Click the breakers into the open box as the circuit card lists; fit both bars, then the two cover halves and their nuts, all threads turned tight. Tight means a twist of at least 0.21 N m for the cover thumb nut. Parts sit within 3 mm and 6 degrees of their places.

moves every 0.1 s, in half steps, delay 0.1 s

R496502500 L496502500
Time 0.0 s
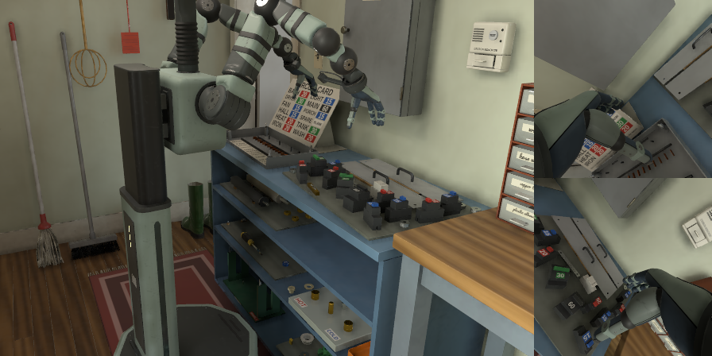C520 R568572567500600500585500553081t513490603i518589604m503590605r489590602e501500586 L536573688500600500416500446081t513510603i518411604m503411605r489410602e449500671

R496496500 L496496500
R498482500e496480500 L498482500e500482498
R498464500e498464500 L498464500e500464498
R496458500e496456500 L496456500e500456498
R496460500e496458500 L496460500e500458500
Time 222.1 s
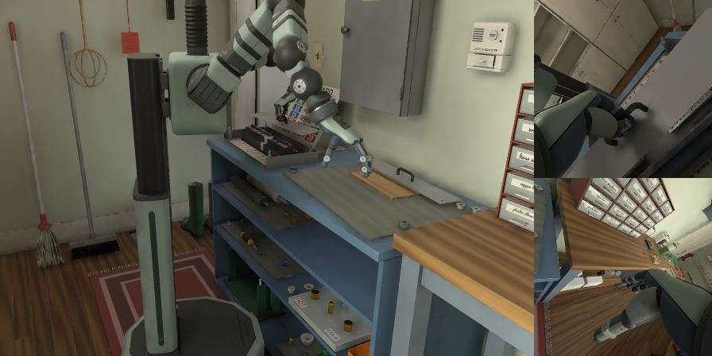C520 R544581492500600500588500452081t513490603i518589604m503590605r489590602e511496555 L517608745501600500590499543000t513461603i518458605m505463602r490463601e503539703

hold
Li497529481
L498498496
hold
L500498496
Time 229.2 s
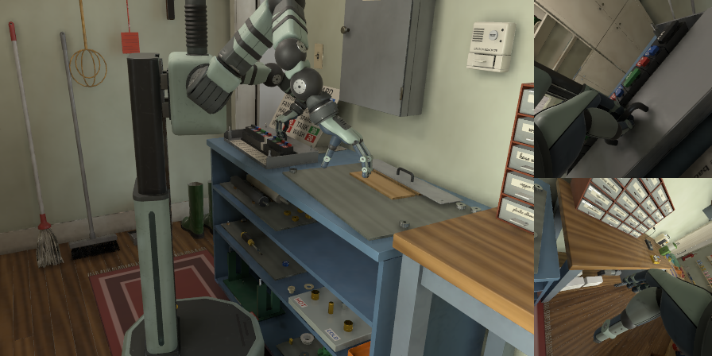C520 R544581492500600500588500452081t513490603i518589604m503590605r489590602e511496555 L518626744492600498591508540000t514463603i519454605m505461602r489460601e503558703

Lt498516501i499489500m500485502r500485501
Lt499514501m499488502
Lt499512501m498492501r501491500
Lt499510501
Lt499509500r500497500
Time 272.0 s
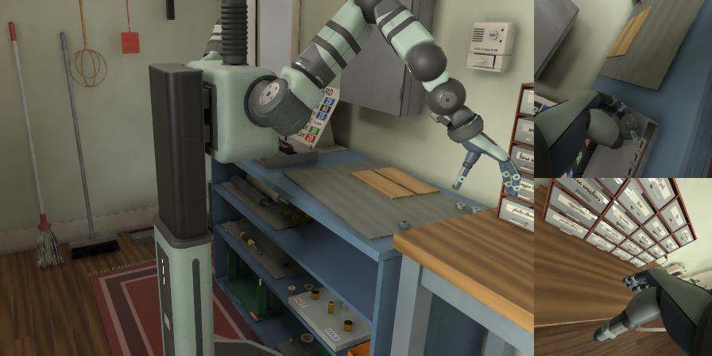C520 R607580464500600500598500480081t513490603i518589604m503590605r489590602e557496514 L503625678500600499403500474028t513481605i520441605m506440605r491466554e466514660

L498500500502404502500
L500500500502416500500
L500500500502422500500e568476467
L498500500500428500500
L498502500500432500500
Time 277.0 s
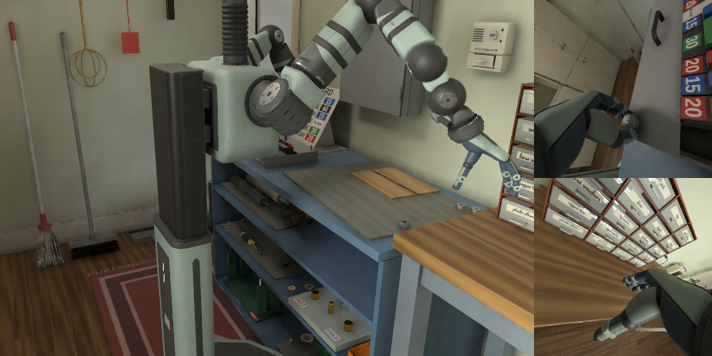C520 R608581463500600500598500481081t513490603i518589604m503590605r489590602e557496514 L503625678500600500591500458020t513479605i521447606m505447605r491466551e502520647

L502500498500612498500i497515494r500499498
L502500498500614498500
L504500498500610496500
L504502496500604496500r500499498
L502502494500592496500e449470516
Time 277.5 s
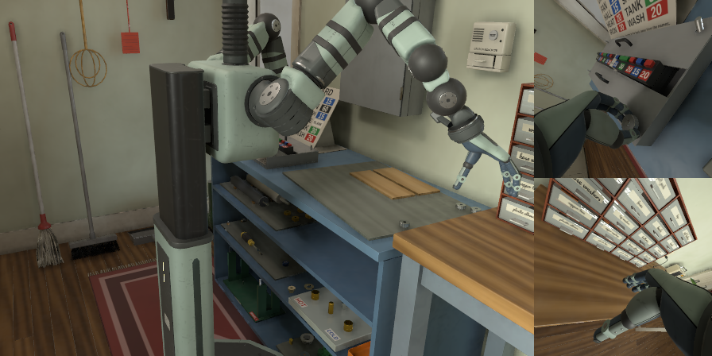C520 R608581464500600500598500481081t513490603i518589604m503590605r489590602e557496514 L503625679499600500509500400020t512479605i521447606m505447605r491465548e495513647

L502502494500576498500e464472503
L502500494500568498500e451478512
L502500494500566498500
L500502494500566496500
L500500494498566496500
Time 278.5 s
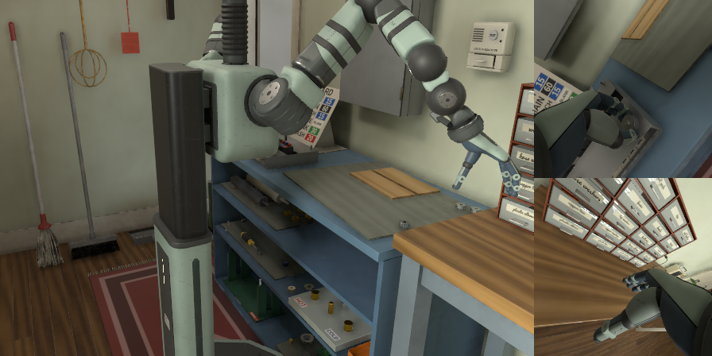C520 R607580464500600500598500481081t513490603i518589604m503590605r489590602e558496514 L503625678499600500401499489020t512479605i521447606m505447605r491464547e465515661

L500500496500612498500
L498500496500612498500
L498500496500612498500
L498500496500610500500
L498500498500610500500
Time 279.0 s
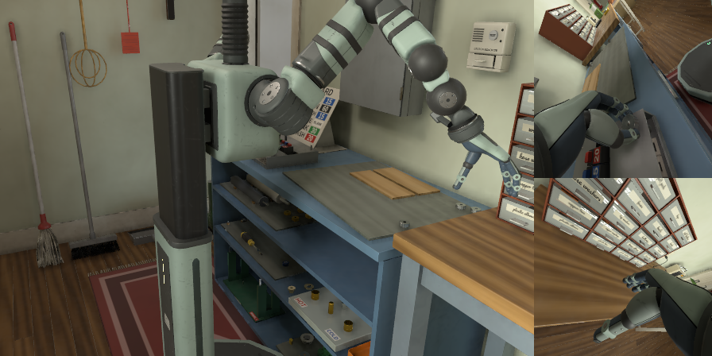C520 R608581464500600500598500481081t513490603i518589604m503590605r489590602e558496514 L503625678500600500435500576020t513479605i521447606m506447605r491464547e472523663

L498500498500608500500t503478493
L498500498500610500500m499510496
L498500500500610498500t503477492i497516494m499511495
L496500500502610498500
L496500500502612500500
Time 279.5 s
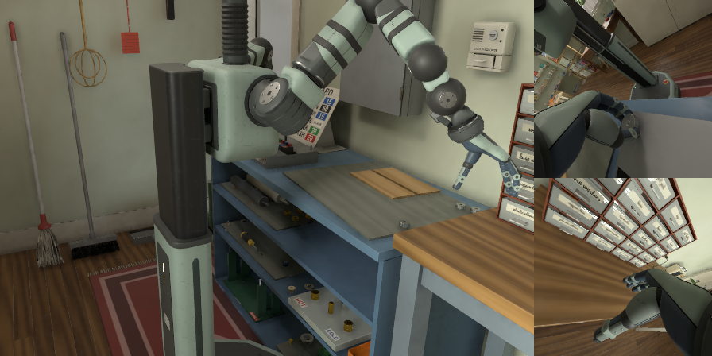C520 R608580464500600500598500481081t513490603i518589604m503590605r489590602e558496514 L503625678501600500544500590019t514479605i521447606m505447605r491464547e499534656

L498502500502610500500i496516494
L500500502502596500500
L500498502502554500500
L500500502502516498500
hold
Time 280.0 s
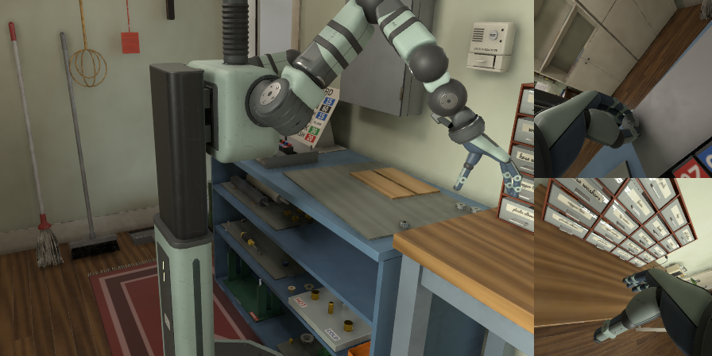C520 R608581463500600500598500481081t513490603i518589604m503590605r489590602e558496514 L504624678499600500590501543020t516479604i520446606m505447605r491464547e519541637

Lt500478493
Lt500486496i498511496m500507497
L500500502502494500500t500497499i500503499m500502499
L500500502502486500500t500501500i500499500m500499500
L500500502502468498500
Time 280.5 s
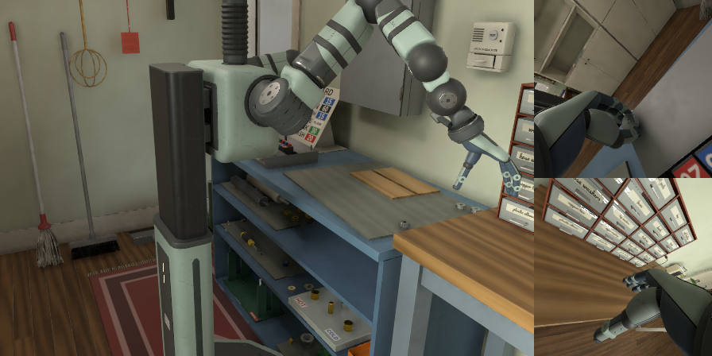C520 R608581463500600500598500481081t513490603i518589604m503590605r489590602e558496514 L504624678499600499589501546022t515480604i521444606m505446605r491464547e519541638

L498500500502444498500t500501500i499500500
L498500500500416500500t500501500i499500500m500500499
L498502500500396500500t500504500i499497500m500497500
L496502502500390500500t501504500m500496500
L498500498500388500500t501503500i500497499
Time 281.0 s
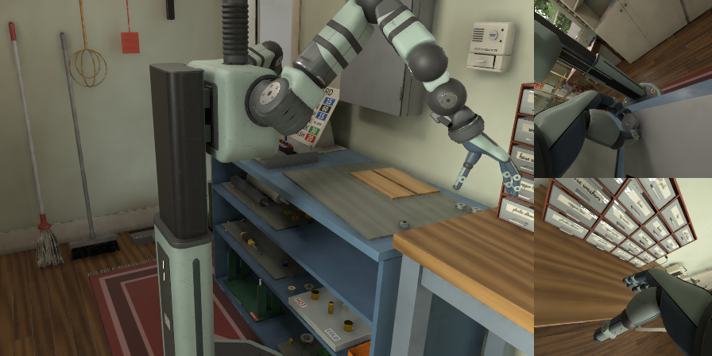C520 R608580464500600500598500481081t513490603i518589604m503590605r489590602e558496514 L503625678500600500529500596029t515483604i520441606m505443605r491464547e495534659

L500500496500388500500t501500500
L500500496500388500500t499498500m500499500r500501503
L500502498498390500500t498497500r500502505
L498502498498390500500t497498500r500502506e434450499
L498502498500390500500i500501500r500501505
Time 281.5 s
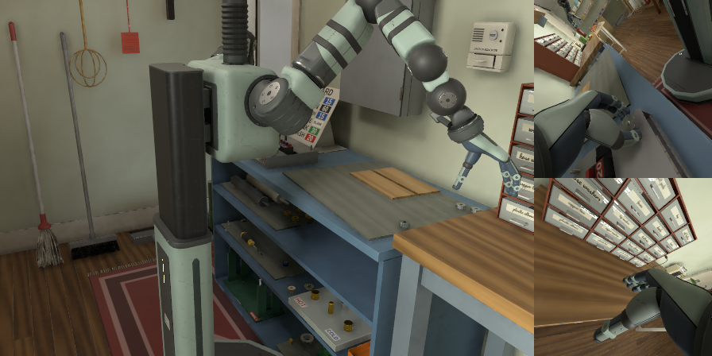C520 R608581463500600500598500480081t513490603i518589604m503590605r489590602e558496514 L503625678500600500438500579030t515482604i520439605m505441605r491466551e478527664

L498500498500390502500
L500500498500390502500
L500502500502390502500t500499500r500500501
L498502500502392502500
L498500500502394500500
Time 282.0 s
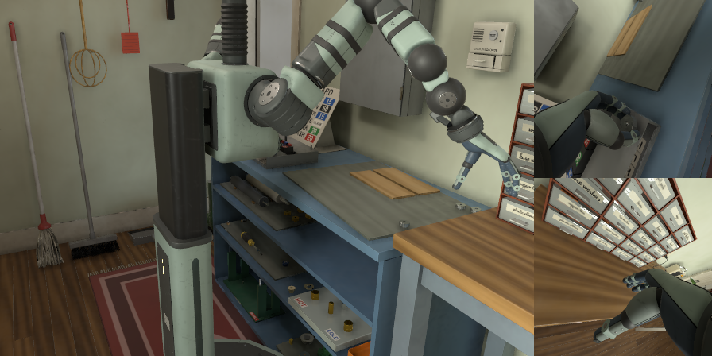C520 R608580463500600500598500481081t513490603i518589604m503590605r489590602e557496514 L503625678499600499403499474028t513481605i520440605m505441605r491466555e467514660

L500500500502404500500
L500502500502414500500e552472472
L500502500502422500500e562476467
L500500500500430500500
L498500500500432500500
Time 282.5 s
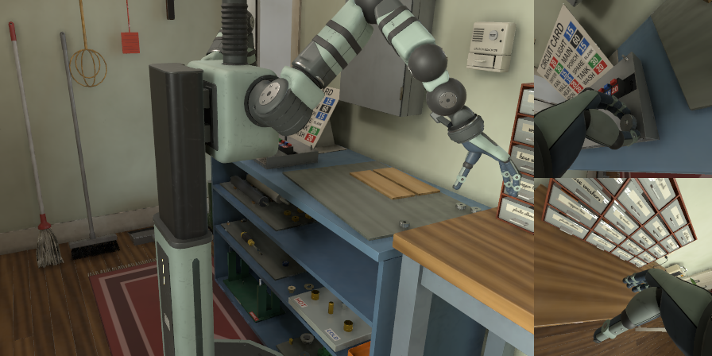C520 R608581464500600500598500481081t513490603i518589604m503590605r489590602e557496514 L503625678500600500452500412028t513481605i520440605m505441605r491466555e482510653

L498502500500430500500e581498456
L500502500500422500500e550508476
L498500502500414502500
L496500502500402502500e552512470
L498502500500392502500
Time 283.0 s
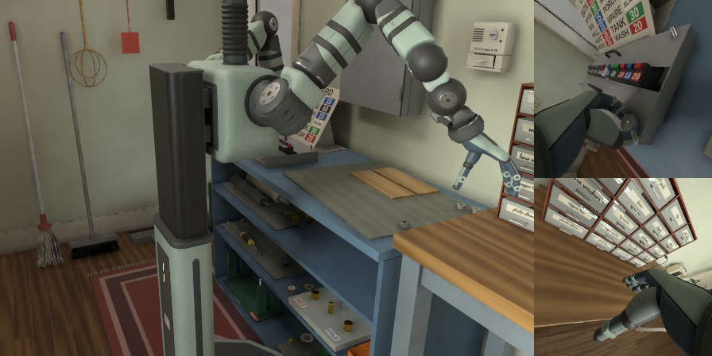C520 R608581463500600500598500481081t513490603i518589604m503590605r489590602e557496514 L503625678500600500528500404028t513481605i520440605m505440605r491466555e499513645

L498502500500388502500e520522498
L498502498500388500500
L496504498500388500500
L498504498500388502500
L498502498500390502500
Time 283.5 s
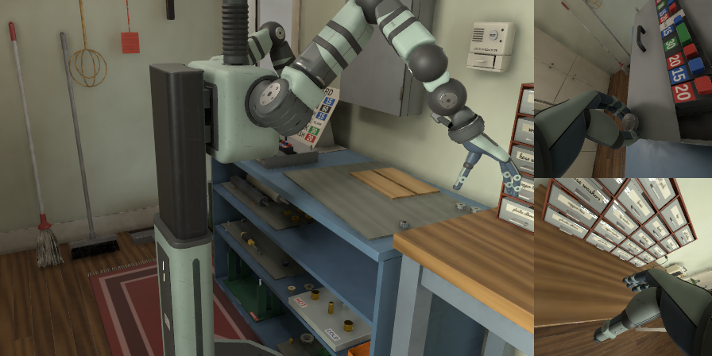C520 R608581463500600500598500481081t513490603i518589604m503590605r489590602e557496514 L503625678500600501595500468028t513481605i520440605m505440605r491466555e502520647

L498502498500390500500
L498502498500390500500
L498504498498390500500
L498504498500390498500
L498502498500388500500
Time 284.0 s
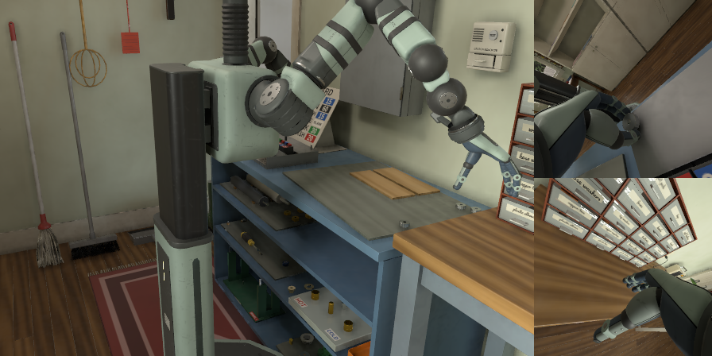C520 R608581463500600500598500481081t513490603i518589604m503590605r489590602e557496514 L504625677500600500574500567028t513481605i520440605m505440605r491466555e496532657

L498502498500388500500
L498504496500392500500
L498500498500424500500
L498500498500470500500t500499500
L502500496502494500500
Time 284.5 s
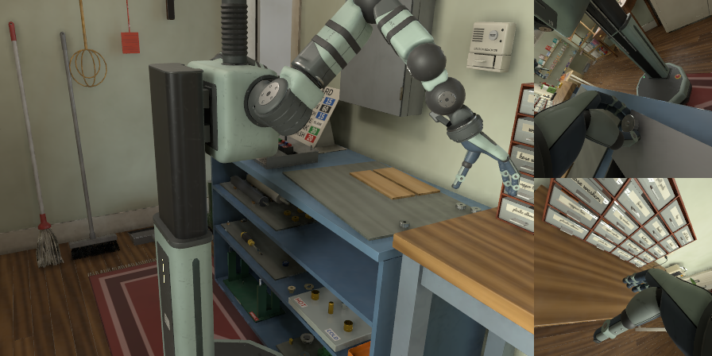C520 R607580464500600500598500481081t513490603i518589604m503590605r489590602e557496514 L504625677500600499496501600029t513482605i520440605m505440605r491466555e468541669

hold
hold
hold
L498502498t499498500
Li500502500m500503500
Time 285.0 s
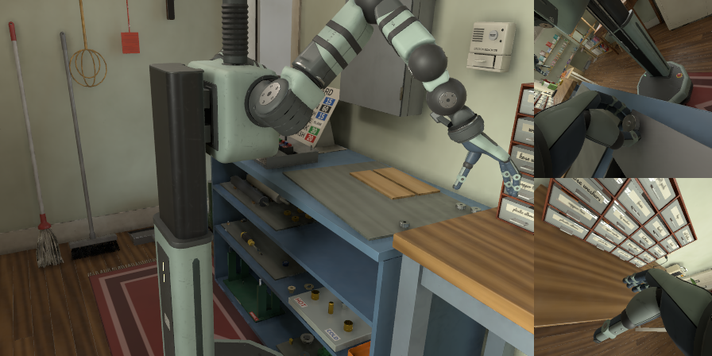C520 R608580464500600500598500481081t513490603i518589604m503590605r489590602e557496514 L504625677500600500496500600029t513482605i520440605m505440605r491466555e467541669

Lt500499500i500505500m500505500
Lm500505500
Li500505500m500505500
L498502498500502500500i500505500m500505500
Li500501500m500506500
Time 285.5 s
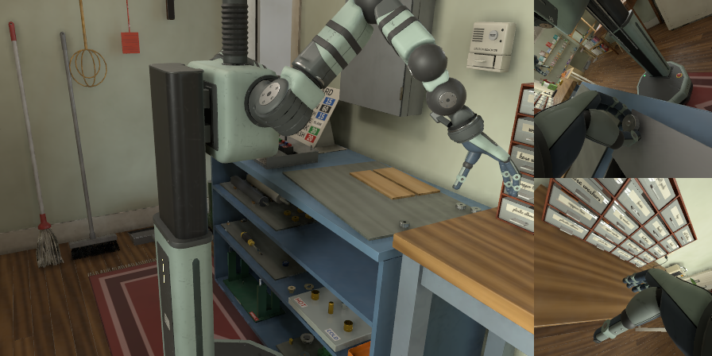C520 R608581464500600500598500481081t513490603i518589604m503590605r489590602e557496514 L504625677500600500496500600024t513482605i520445606m505446606r491466555e467541669

L498502498500508500500t500492499i500503499m500503499
L498502498500526500500t501483496i499506498m500506497r500499498
L498504498500552500500t501478494i499509497m500508495r500500497
L498504498500582500500t501482495i499507498m500507496
L498502498500602500500t501481494i499508497m500508496r500500498
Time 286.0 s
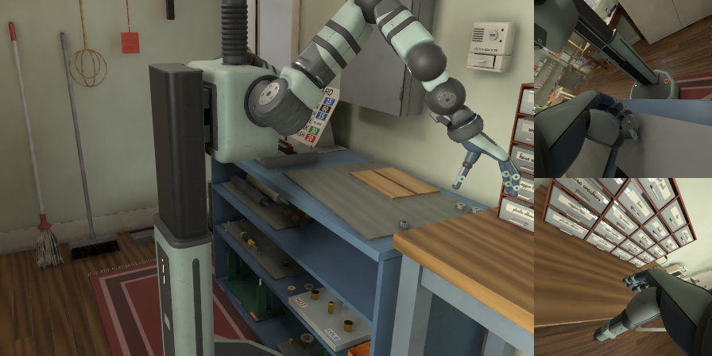C520 R608580464500600500598500481081t513490603i518589604m503590605r489590602e557496514 L504625677500600500535500594020t513480605i520447605m505448605r492466553e482538665

L498500498500610500500t501479494i498510497m500509496r500500498
L496500498500612500500t501478493i498511496m499511495r500500498
L496502500500612500500i498512496r500500498
L498502500500612500500r500500498
L498500500500612500500r500499498
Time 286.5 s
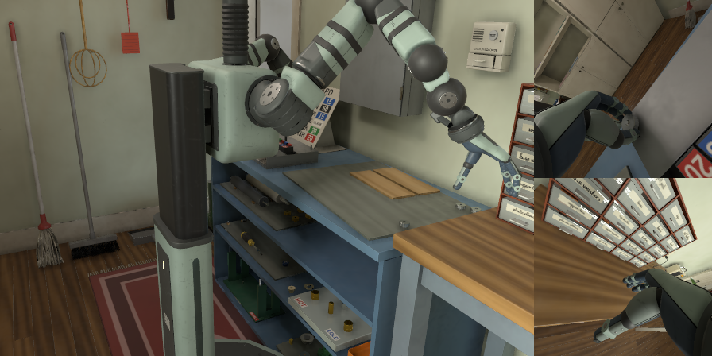C520 R608581463500600500598500481081t513490603i518589604m503590605r489590602e557496514 L503625678500600500599500515020t514479604i521446605m504448605r491466550e500528653

L498502500500610498500
L500502500500610498500
L500500500500612500500r500499499
L500502500500612500500
L500502498500610498500
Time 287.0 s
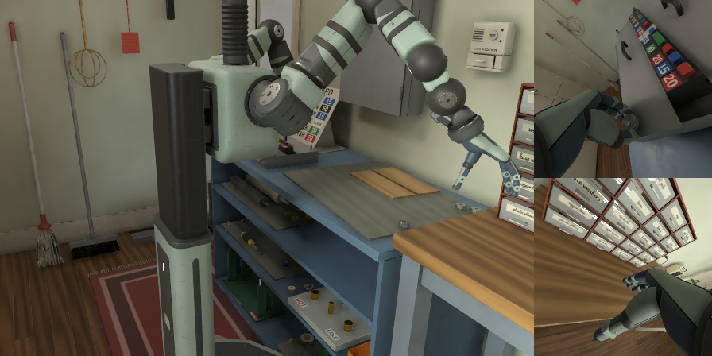C520 R608581463500600500598500481081t513490603i518589604m503590605r489590602e557496514 L503625678499600500569500428020t514479604i521446605m504448605r491465548e501519647

L502502498500608498500
L502502498500602498500e445470518
L500502496500588498500e453470512
L500504496500574498500e464472503
L500502496500566498500e445480516
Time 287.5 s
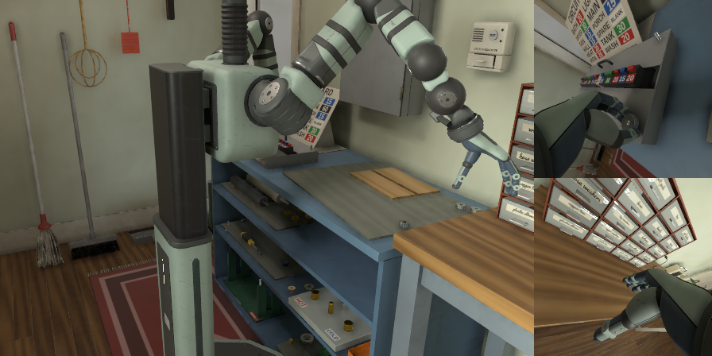C520 R607580464500600500598500481081t513490603i518589604m503590605r489590602e557496514 L503625679499600501477500403019t514479604i521446605m504447605r491464548e491511649

L500502496498566498500
L500502496498568498500
L500502496498568498500
L500504496498576500500
L500502494498590500500
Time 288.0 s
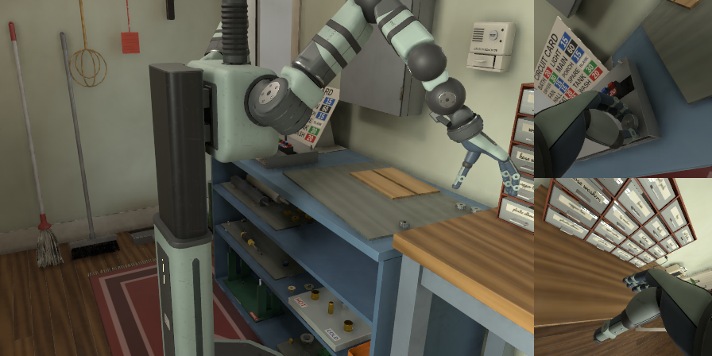C520 R607580464500600500598500481081t513490603i518589604m503590605r489590602e558496514 L503625679499600500427500431019t513478604i521446605m504447605r491464548e472511657

L500502494498604498500
L500504496498612498500
L500502496500612498500
L498502496500612498500
L498502496500612498500
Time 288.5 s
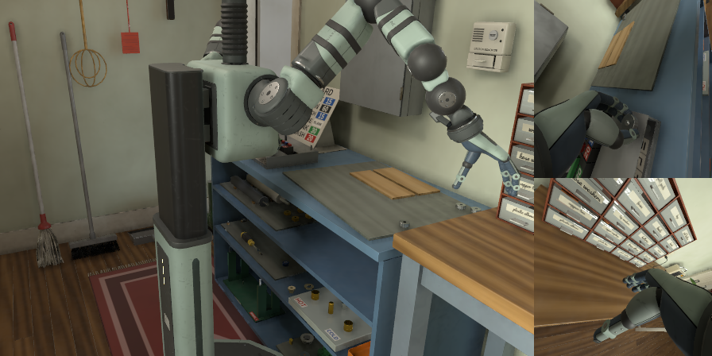C520 R607580464500600500598500481081t513490603i518589604m503590605r489590602e558496514 L503625678500600500407500536019t513479604i521446605m504447605r491464548e468520663

L498502496500610500500
L498502496500612500500
L498502496500610500500i497513496r500499499
L498502498500610500500
L496500498500610500500
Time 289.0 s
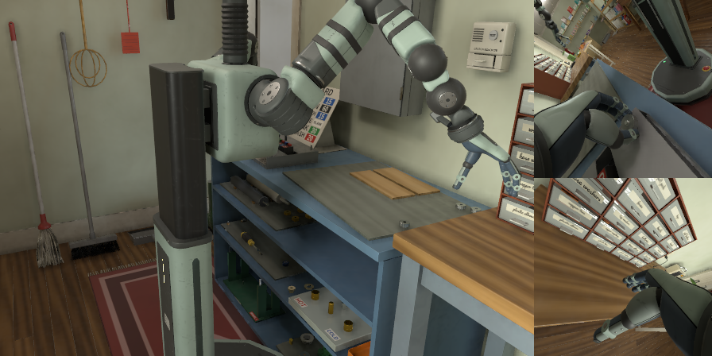C520 R608580464500600500598500481081t513490603i518589604m503590605r489590602e558496514 L503625678500600500486500599020t513479604i520446605m504447605r491464547e484531663

L496502498500608500500
L498502498502608500500
L498502498502610498500
L498502498500610498500
L498502500500588500500
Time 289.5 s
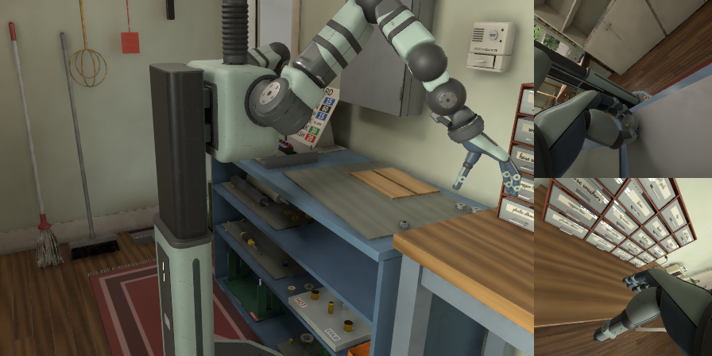C520 R608581463500600500598500481081t513490603i518589604m503590605r489590602e558496514 L503625678500600500579500561020t513479604i520446605m504447605r491463547e514539644

L500500500500546500500
hold
hold
Lt499479493i498513495
Lt500488497i499508498m501506498
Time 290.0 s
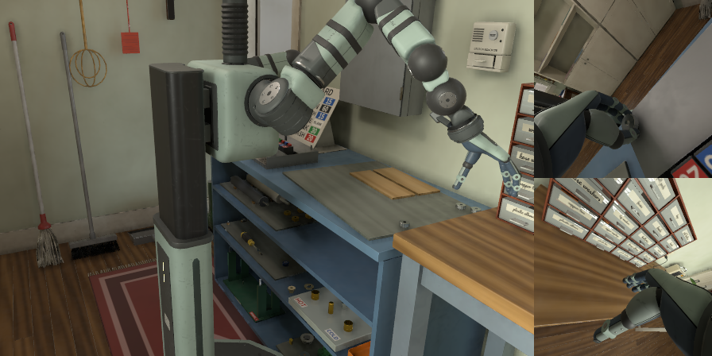C520 R607580463500600500598500481081t513490603i518589604m503590605r489590602e557496514 L504624678500600500590500544020t513479604i520446606m504447605r491463547e520541637

L500502500500496500500t500499500i500501500m500501500
L500502500500486500500t501501500i500499500m500499500
L500502500500466500500
L498504498500440500500t501501500i499500500m500500499
L496502500500412498500i499500500m500500499
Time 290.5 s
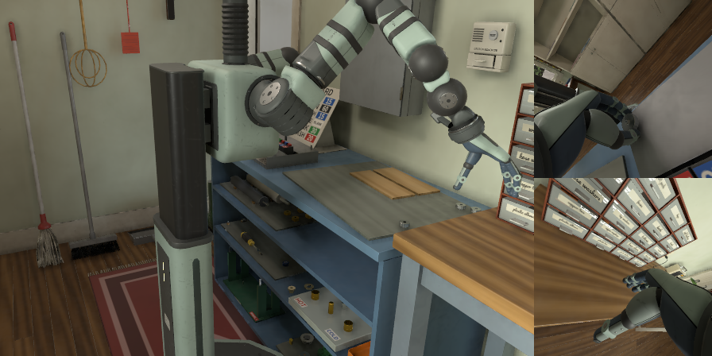C520 R608581463500600500598500481081t513490603i518589604m503590605r489590602e558496514 L504625678499600500576501565024t514481604i520443606m504445605r491463547e512538646

L498502500500396500500t500504500i499497500m500497500
L498500500500390500500m499497500
L498500498500388500500t500502500i500497499
L500502496498388500500i500499500m500499500
L500502496498390500500t500499500i501499500m501499500r500501502
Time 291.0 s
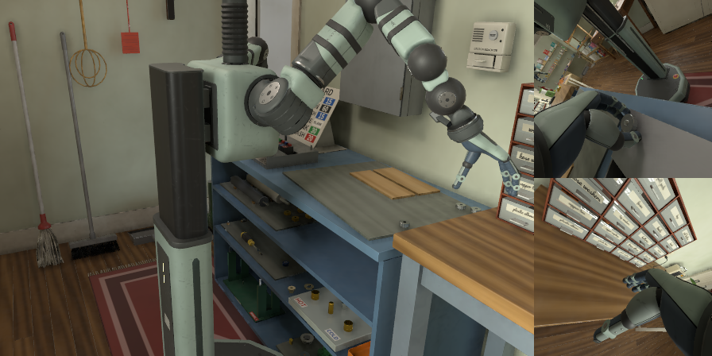C520 R607580464500600500598500481081t513490603i518589604m503590605r489590602e558496514 L503625678500600500492500600030t514484604i519440605m503442605r491463547e489533661

L500500498500390500500t500498500r500502505
L500500498500388502500t499498500m501499500r500502505e436446497
L498502498500390502500t499498500r500502505
L498502498500392500500i500501500r500501504
L498502500500390500500
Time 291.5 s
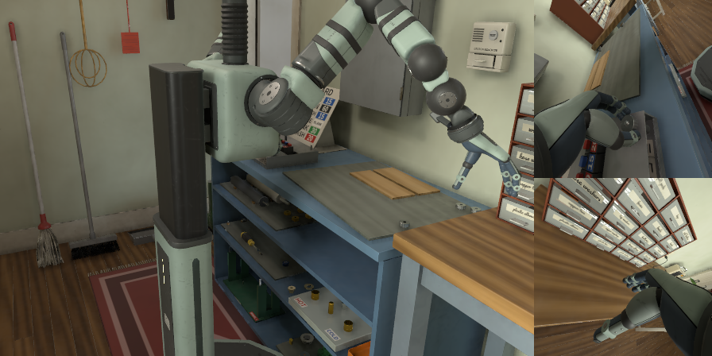C520 R607580464500600500598500481081t513490603i518589604m503590605r489590602e558496514 L503626678500600500406500533029t513482604i520440606m505441605r492466553e468520663

L498502500500388502500
L500500500502390502500r500500501
L500500500502396502500
L498500500502410500500
L498502500502418500500
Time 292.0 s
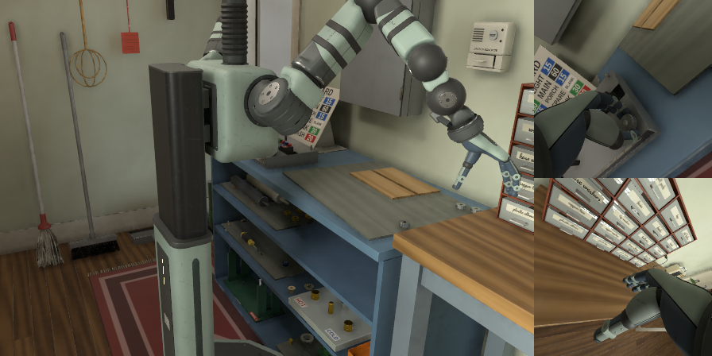C520 R608580463500600500598500481081t513490603i518589604m503590605r489590602e558496514 L503626678500600499417499444028t513481604i520441606m505441605r492466555e468513659

L498502500502424500500e560478469
L500500500502430500500e552484472
L500500500500434500500
L498500500500432500500
L500502500500426500500
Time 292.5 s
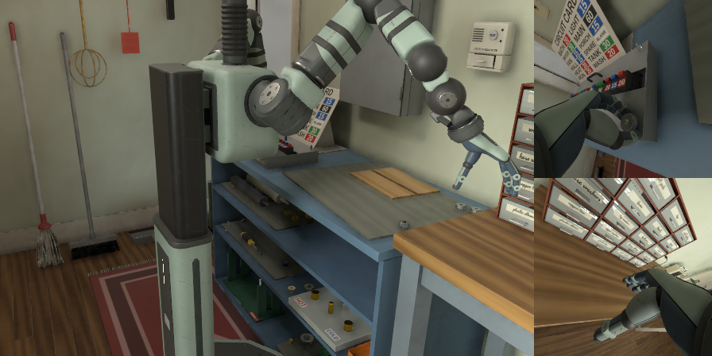C520 R608580464500600500598500481081t513490603i518589604m503590605r489590602e557496514 L503625678500600500478500403028t513481604i520441606m505441605r492466555e489511650

L500502500500420502500
L498502500500410502500
L496502500500400500500
L496502500500390500500e514518501
L498502500500386502500
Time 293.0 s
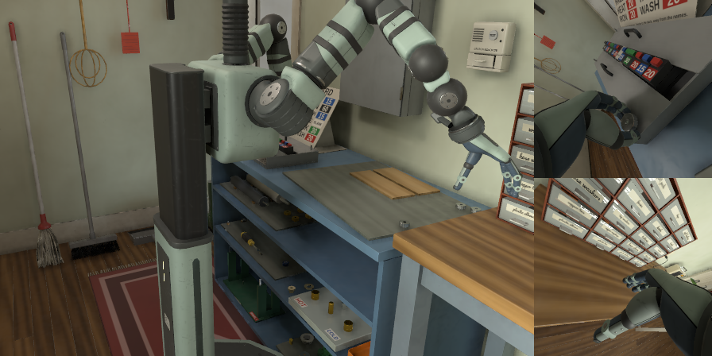C520 R608581463500600500598500481081t513490603i518589604m503590605r489590602e557496514 L503625678500600500553500415028t513481604i520441606m505441605r492466555e503514642

L498502500500388502500
L498502498500388500500
L498504498500388500500
L498504498498390500500
L498502498498388500500
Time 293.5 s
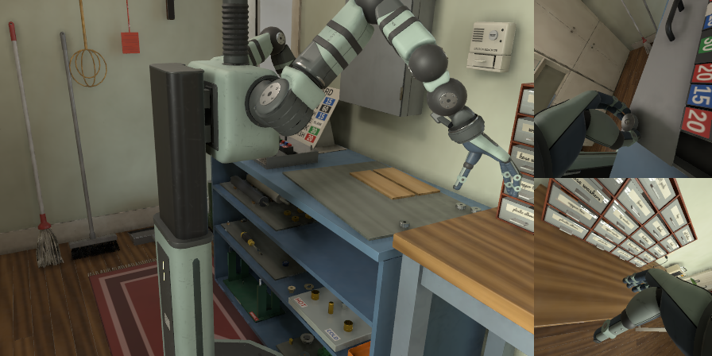C520 R608581463500600500598500481081t513490603i518589604m503590605r489590602e557496514 L504625678500600500599500516028t513481604i520441606m505441605r492466555e501527651

L496502498500388500500
L496502498500390500500
L498502498500390500500
L498504496500390500500
L498504496500390500500
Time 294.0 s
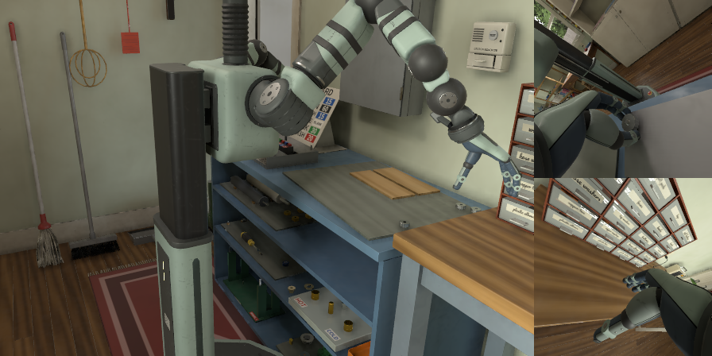C520 R608581463500600500598500481081t513490603i518589604m503590605r489590602e557496514 L504626677500600500534500594028t512482605i520441606m505441605r492466555e482537665

L498500498500414500500
L498500498500458500500
hold
hold
hold
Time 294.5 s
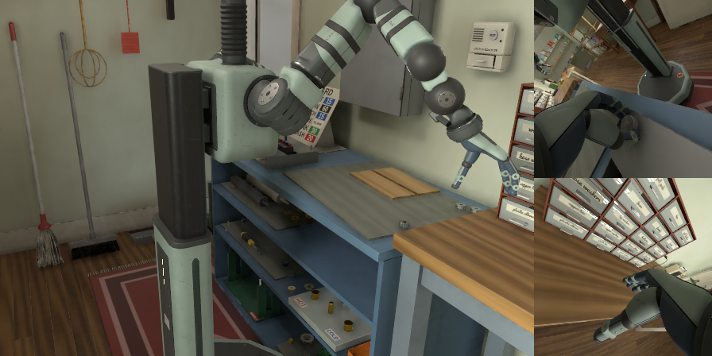C520 R608581464500600500598500481081t513490603i518589604m503590605r489590602e557496514 L504626677500600500495500600029t513482605i520441606m505441605r492466555e467541669

Lt500499500
L498500498i500503500m500502500
Li500507500m500505500
L500502498500502500500
L500502496i500507500m500505500
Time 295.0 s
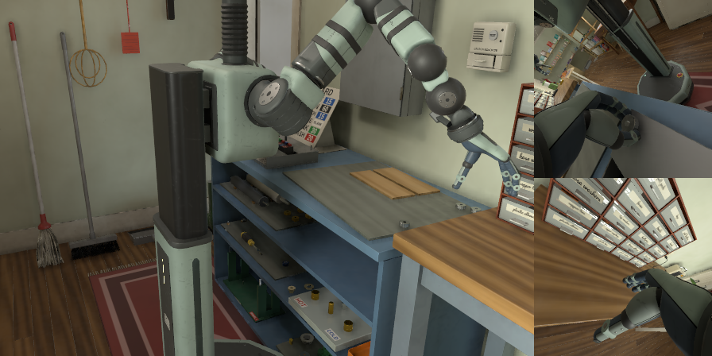C520 R607580464500600500598500481081t513490603i518589604m503590605r489590602e557496514 L504626677500600500496500600024t513482605i520445606m505444605r492466555e467541669

Li500502499m500505500
Lt500499500m500505500
L498502500500506500500m500503500
L498500500500524500500t501485497i498510498m500506497r500500499
L498502500500546500500t502474492i497515496m500511494r500500498
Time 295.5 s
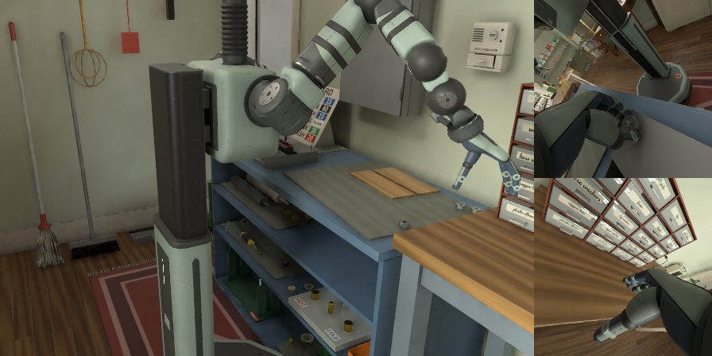C520 R607580463500600500598500481081t513490603i518589604m503590605r489590602e557496514 L504625677500600500504500600022t513482605i520447605m505448606r492466555e471540669

L498502498500574500500t502472491i497516495m500512494
L498502498500598500500t502474491m500512494r500500498
L498500500500608500500t502471489i498517493m499513493r500500498
L498500500500612498500t503468487i497519492m499515492r500500498
L498500500500610498500t503465485i496520491m499517491r500500498
